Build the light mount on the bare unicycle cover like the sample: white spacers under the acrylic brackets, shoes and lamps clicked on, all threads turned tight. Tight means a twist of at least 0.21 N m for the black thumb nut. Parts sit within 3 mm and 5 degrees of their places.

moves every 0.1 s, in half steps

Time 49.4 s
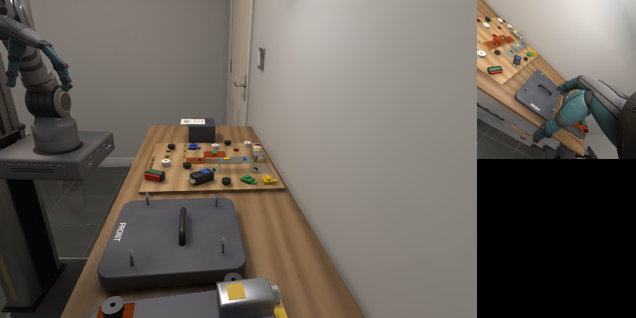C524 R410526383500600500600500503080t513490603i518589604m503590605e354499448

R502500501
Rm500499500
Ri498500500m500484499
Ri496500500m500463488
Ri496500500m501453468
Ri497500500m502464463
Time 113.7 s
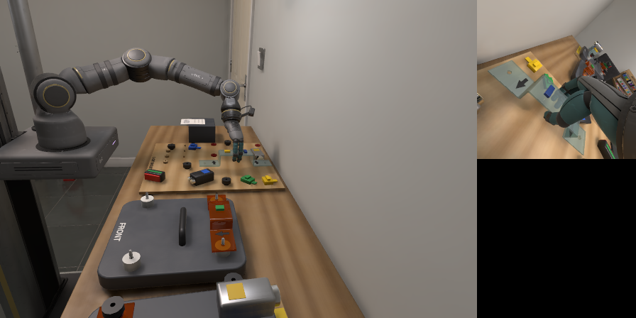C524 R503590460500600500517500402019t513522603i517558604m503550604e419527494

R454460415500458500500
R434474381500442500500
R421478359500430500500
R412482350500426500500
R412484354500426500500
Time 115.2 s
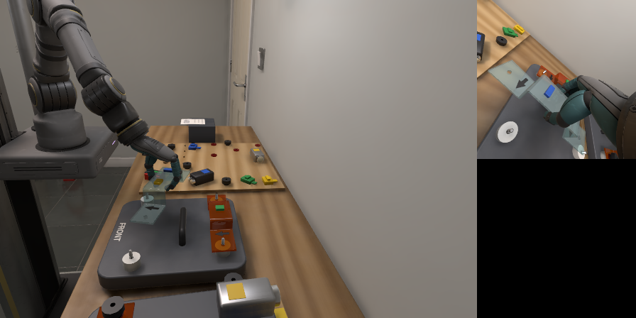C524 R461579385500600500600500491019t513522603i517558604m503550604e391492435

R443506402500450500500
R463504443500470500500
R482502474
hold
R501500498
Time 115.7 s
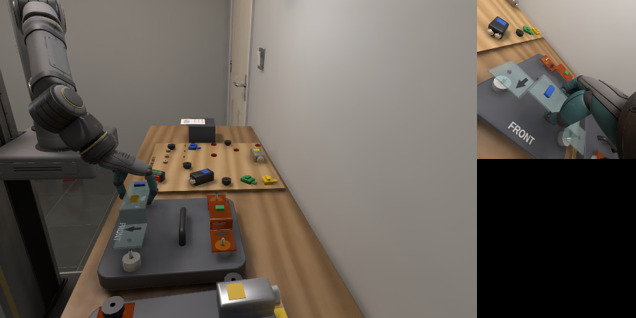C524 R453580372500600500599500514019t513522603i517558604m503550604e391498425

hold
hold
R500506500500498500500
R497514501
R497518501502498501500
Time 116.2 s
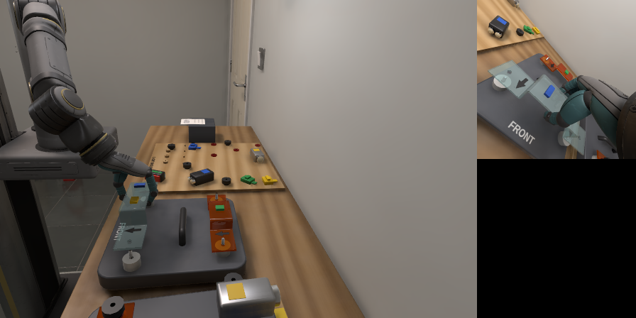C524 R453581372500600500599500514019t513522603i517558604m503550604e391498424

R499518502
hold
hold
R500500500
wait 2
R502504501t500514497
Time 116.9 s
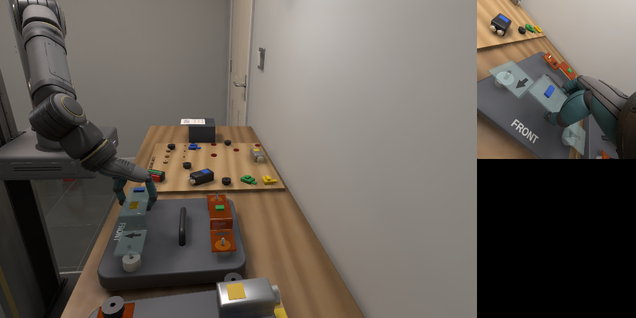C524 R453583372500600501599500515019t513522603i517558604m503550604e391499423

R502508501
R502512501
R500512500
R500510500
hold
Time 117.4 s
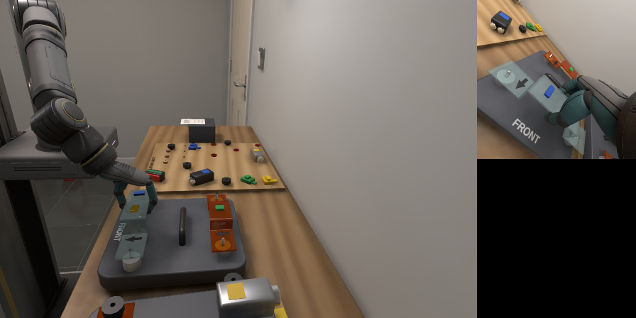C524 R453585372500600501599500515020t512521604i517557604m503550604e392500423

hold
hold
R500508500
R500516500
R500518500
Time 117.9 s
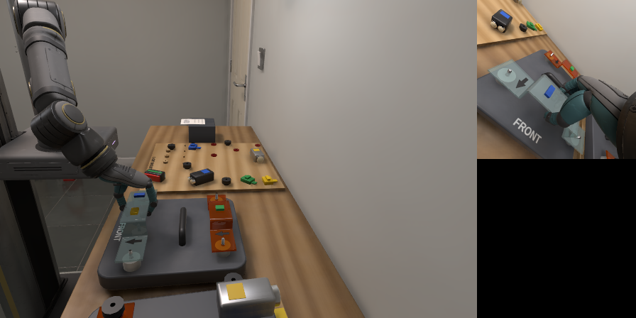C524 R453587372500600501599500515020t512521604i517557604m503550604e392501422

R502514501
hold
hold
hold
R500500500
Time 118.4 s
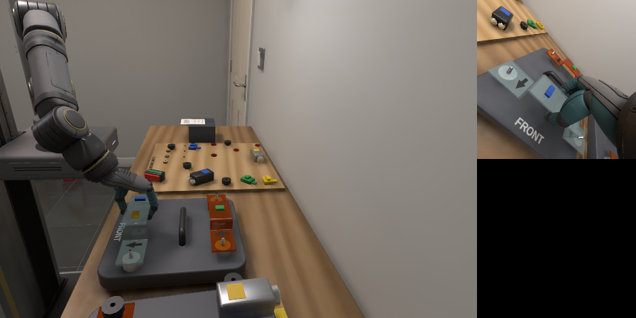C524 R453589372500600501599500515019t512521604i517557604m503550604e392501421

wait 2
Rt500508498i500495499m500498499
Rt499500500i500499500m500500501
Rt500499500i500501500m500501500
Rt500499500i500502500m500502500
Rt500499500i500502500m500502499
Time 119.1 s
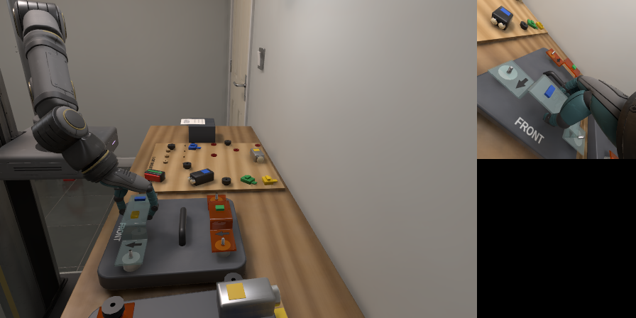C524 R453589372500600501599500515025t512519604i517560605m503552605e392501421

Rt500498500i500502500m500503500
Rt500491500i500509500m500514500
Rt501485501i500517501m500520501
Rt501489501i500514501
Ri500505500
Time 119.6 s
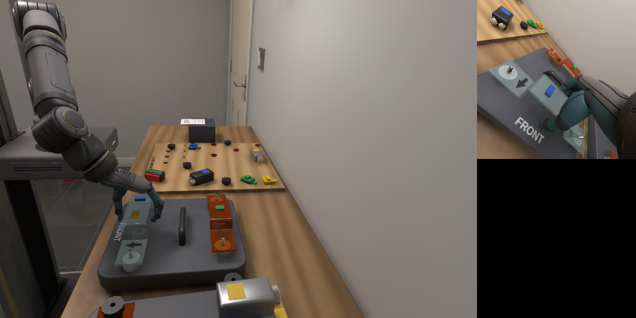C524 R453589372500600501599500515055t513506605i517576606m503571605e392501421

Ri500498500
hold
R502480501
R502448501
R500432500
R500444500
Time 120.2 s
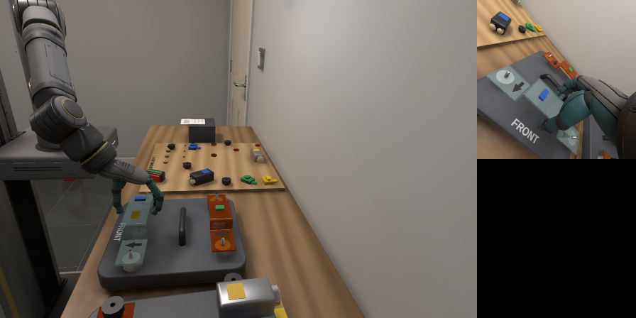C524 R453583372500600501599500515055t513505605i517573606m503573605e391499423

R502470501
R502490501
hold
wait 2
Rt500499500i500503500m500496499
Rt500494500i498508500m501482492
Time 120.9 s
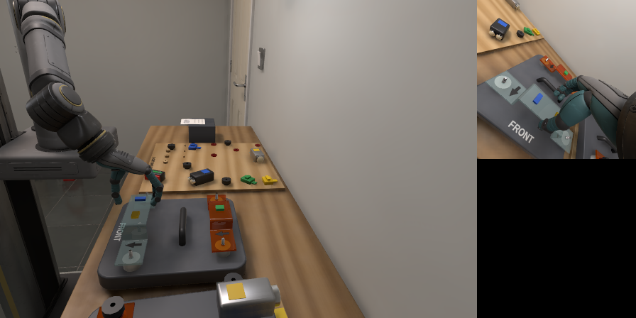C524 R453579372500600501599500515055t513505605i517573606m503572605e391498424

Rt500488499i497513499m501470477
Rt500486498i496513498m502470466
Rm502482467
hold
Rm500498491
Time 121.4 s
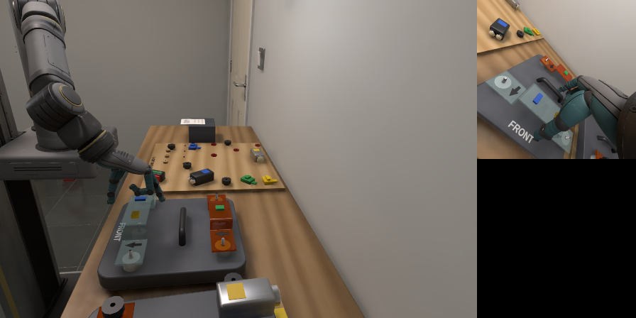C524 R453579372500600501599500515060t513491603i513589604m505537566e391498424

Rm500499497
hold
R503496504500498500500t500506501i500493501m500500499
R506480522500496500500t500510498i499487495
R513464546500494500500t500515493i499485490
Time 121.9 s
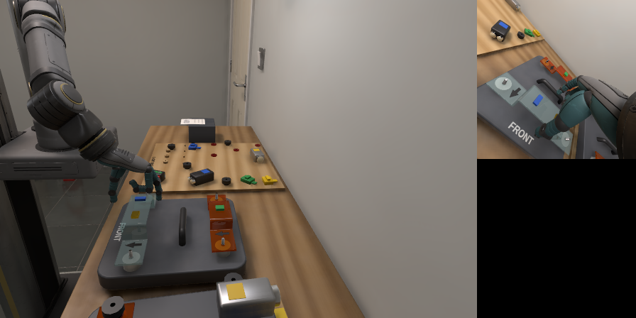C524 R453577373500600501599500516047t513497603i512578603m505536563e391498425

R523472586500488500500t500515487i500488487
R533492622500482500500t500512489i501490491
R541512649500478500500t500511493i501490496
R542516659500478500500t500502500i500500499
R543516661500478500500t500505499i501494499m500500498
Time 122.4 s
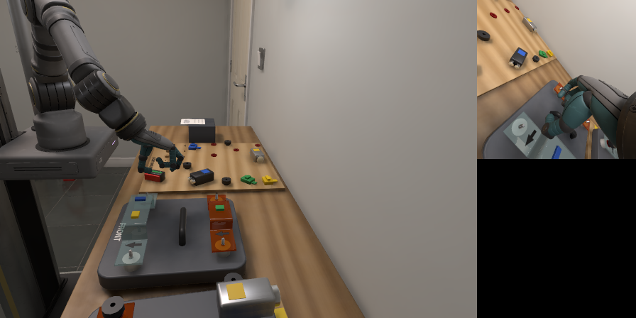C524 R460577399500600501596500528025t513513592i513565592m505536563e389491436

R543514661500476500500i500497500m500501500
R544514662500476500500i500495499m500500499
R544516662500476500500t500500499i500499500m500500501
R543522664500478500500i500498500
R543528661500478500500t501504499i501495499m500500499
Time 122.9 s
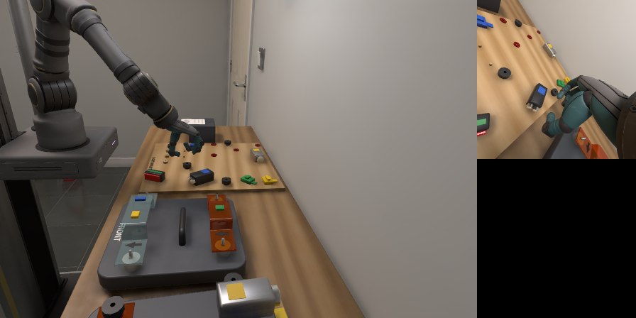C524 R469580433500600500590500544020t513516590i514560591m505537562e389488445

R543534661500478500500t501500500i500500501m500500501
R543540661500476500500t501501500i500502500m500500501
R543544661500476500500m500500501
R543546661500476500500
R543546661501478498500
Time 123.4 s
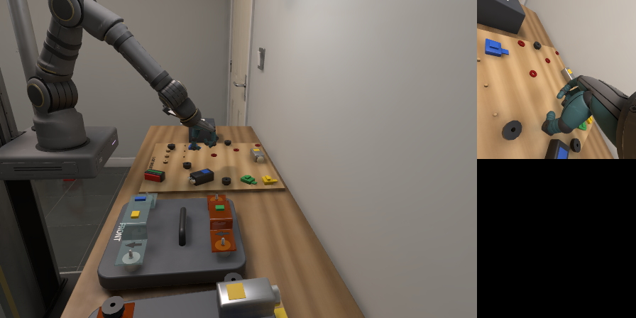C524 R478589467499600500581501558019t514517590i514561591m505537563e398490449

R542546654501478498500
R534544627501482498500
R526542593500488500500
R515530552
hold
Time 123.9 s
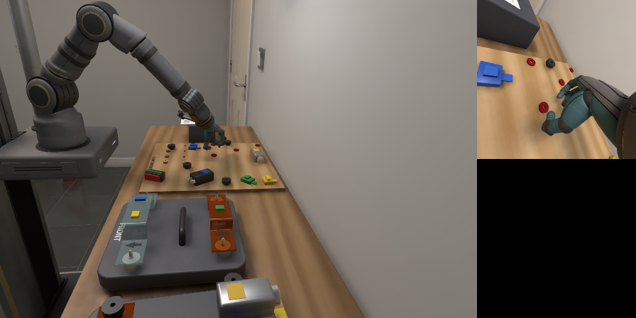C524 R484598489499600499575501566019t514517590i514561591m505537563e409498455

R503504504501498498500
hold
hold
hold
R498514499
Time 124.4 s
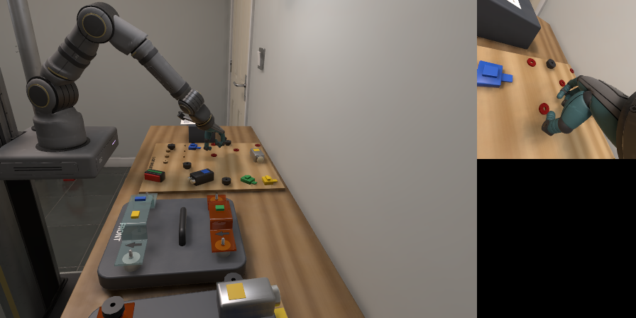C524 R484598489500600500574500567019t514517590i514561591m505537563e410498455

R498530499502500501500
R498540499
R500536500
R500522500
hold
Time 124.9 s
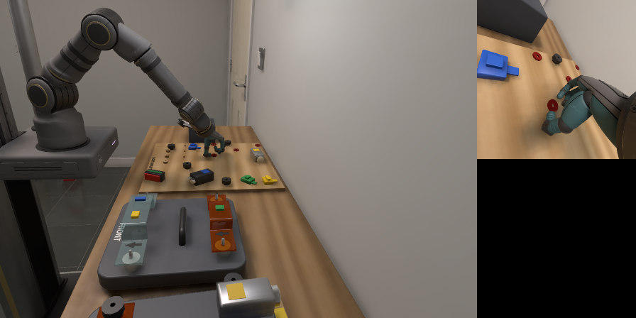C524 R483604489500600501574500567019t514517590i514561591m505537563e413502452

hold
R499500497
hold
hold
Rt500505500i500496500
R500500500
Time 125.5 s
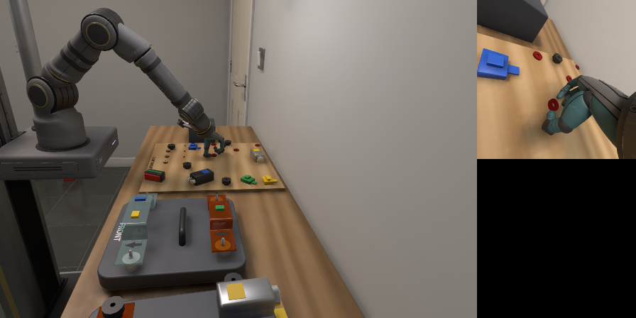C524 R483604489500600501574500567016t514519590i514559591m505537563e413502451

Ri500496500
Ri500496500
Rt500501500i500496500
Rt500502500i500496500
Rt500503500i500496500
